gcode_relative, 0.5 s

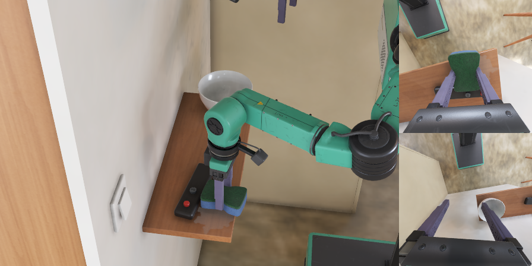R 362 -105 1203, 0 0 -100, 27 96 0, 80. L 460 358 983, 0 0 -100, 18 98 0, 47. Camera 331 1322 2027, 14 -74 -66, -99 -17 -2

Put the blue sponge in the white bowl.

T1 G91 G1 X-0.2 Y0.5 Z0.1
T2 G91 G1 X3.2 Y-51.5 Z53.8 A0.0 B0.0 C0.0 S45.9
